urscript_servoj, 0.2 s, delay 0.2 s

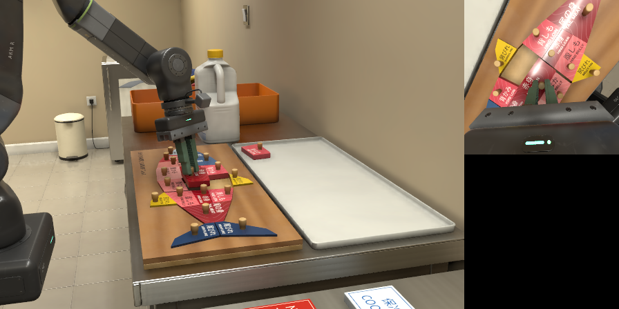R joints -16 26 104 -15 46 78, 488 12 63, 13 -16 -98, -78 -62 0, 12. Torso joints 450. Base. Camera 372 -1033 417, 19 94 -30, 98 -20 -2
servoj([-0.2735, 0.4507, 1.8199, -0.2623, 0.8038, 1.3528])
rq_move(226)
set_torso([0.450])
set_base([0.000, 0.000, 0.0000])

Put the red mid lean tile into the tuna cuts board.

servoj([-0.2762, 0.4535, 1.8236, -0.2684, 0.7982, 1.3579])
rq_move(254)
set_base([0.000, 0.000, 0.0001])
